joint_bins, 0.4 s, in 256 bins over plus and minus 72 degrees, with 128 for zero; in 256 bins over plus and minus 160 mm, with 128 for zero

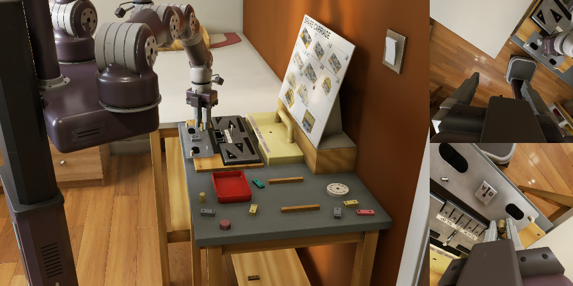R joints -44 85 0 49 0 45 -164, 445 189 43, 0 0 -100, -48 88 0, 22. L joints 32 13 18 117 0 32 -32, 335 361 279, 0 0 -100, 0 -100 0, 94. Torso joints 818. Base. Camera -260 -1066 688, 46 77 -45, 85 -52 -1

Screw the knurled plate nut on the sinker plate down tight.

128 128 128 127 128 129 127 30 128 128 128 128 128 128 128 255 128 128 128 128
